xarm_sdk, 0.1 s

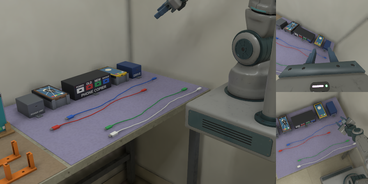R 504 -40 359, 79 12 -60, 40 -84 36, 40. Camera -340 937 537, 65 -65 -38, -71 -70 -2
arm.set_servo_cartesian([504.1, -40.1, 358.5, 149.3, -45.3, 48.3])
arm.set_gripper_position(306)

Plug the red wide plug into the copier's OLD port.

arm.set_servo_cartesian([509.5, 10.9, 330.0, 151.5, -42.1, 52.8])
